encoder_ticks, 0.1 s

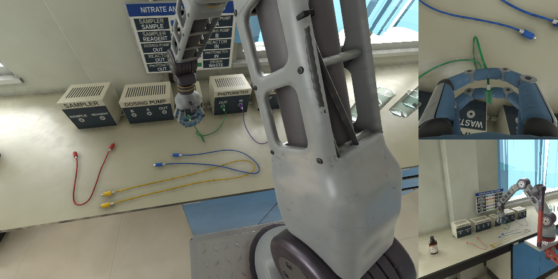R joints -19 34 103 0 46 -85, 803 180 80, -6 -2 -100, -24 97 0, 0, tips 18 -5 129, 18 4 130, -18 11 128, -18 -11 127. Torso joints 370. Base. Head -9 49. Camera 303 178 538, 65 -10 -75, -15 -99 0
1827,2434,3224,2053,2576,1083,0,18,-5,129,18,4,130,-18,11,128,-18,-11,127,370,0,0,2048,1949,2602

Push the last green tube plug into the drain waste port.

1857,2474,3180,2055,2582,1177,0,18,17,110,18,-29,95,-18,-21,101,-18,20,101,370,0,0,2048,1949,2602
